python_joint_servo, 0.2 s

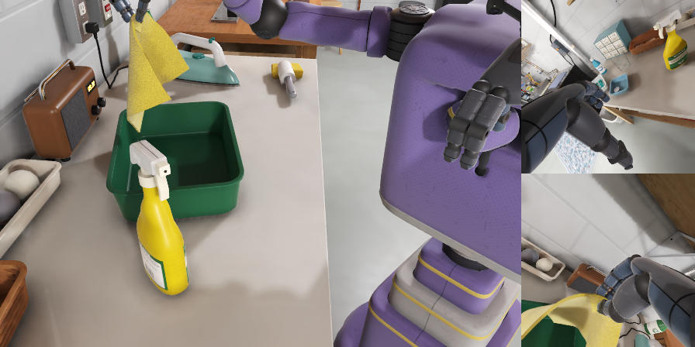R joints 92 62 -39 78 30 -107 43, 518 -617 355, 8 -13 -99, 51 -84 15, 2, tips 14 23 105, 26 40 107, 7 40 107. L joints 123 23 -79 108 -97 99 -96, 448 54 340, 0 0 -100, -100 0 0, 83, tips 17 11 104, 26 -92 107, 7 -92 107. Torso joints 335. Camera 931 185 591, -57 -58 -58, -72 69 1
right.servo_j([1.600, 1.081, -0.676, 1.360, 0.530, -1.872, 0.747])
right.gripper.move(0.002)
right.move_thumb(0.014, 0.023, 0.105)
right.move_index(0.026, 0.040, 0.107)
right.move_middle(0.007, 0.040, 0.107)
left.servo_j([2.149, 0.406, -1.381, 1.890, -1.689, 1.734, -1.684])
left.gripper.move(0.083)
left.move_thumb(0.017, 0.011, 0.104)
left.move_index(0.026, -0.092, 0.107)
left.move_middle(0.007, -0.092, 0.107)
torso.move(0.335)

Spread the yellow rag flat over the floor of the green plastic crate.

right.servo_j([1.612, 1.063, -0.703, 1.260, 0.425, -1.867, 0.813])
right.gripper.move(0.000)
right.move_thumb(0.018, 0.036, 0.102)
right.move_index(0.026, 0.031, 0.102)
right.move_middle(0.007, 0.035, 0.104)
